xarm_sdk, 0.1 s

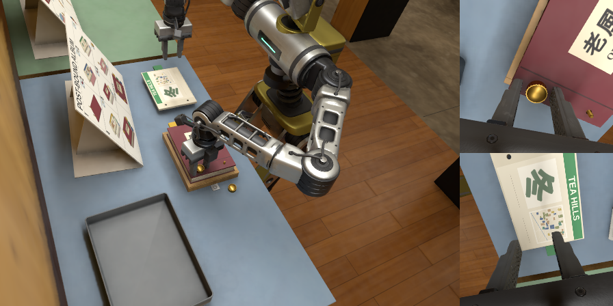R 307 -239 141, 0 0 -100, 100 -6 0, 40. L 403 180 70, 0 0 -100, -99 -17 0, 36. Base. Camera 759 708 906, -42 -49 -76, -86 49 16
right.set_servo_cartesian([307.0, -239.0, 140.6, -179.9, -0.1, 86.5])
right.set_gripper_position(306)
left.set_servo_cartesian([403.1, 179.7, 70.5, -180.0, 0.1, -80.1])
left.set_gripper_position(277)
base.move(0.0, 0.0, 0.0)

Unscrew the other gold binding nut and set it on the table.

left.set_servo_cartesian([403.0, 179.7, 70.3, -180.0, 0.1, -101.6])
base.move(-0.1, 0.0, 0.0)
